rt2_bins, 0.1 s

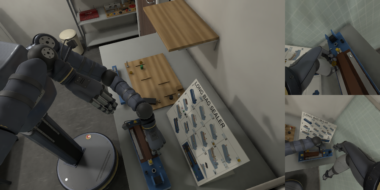R 440 29 439, 0 0 -100, 100 0 0, 96, tips 15 -12 123, 21 106 124, 4 106 125, -13 107 122, -28 104 102. L 627 30 90, 0 0 -100, -66 75 0, 14, tips 18 -31 124, 25 -61 125, 5 -59 125, -10 -42 56, -22 -42 51. Camera 728 -245 931, -24 55 -80, 95 30 -8

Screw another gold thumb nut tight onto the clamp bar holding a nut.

0 128 128 128 128 128 128 0 128 128 128 128 128 128 128 128 128 128 128 128 128 128 128 127 128 128 128 128 128 207 128 129 128 128 127 128 128 127 128 128 128 128 128 128 128
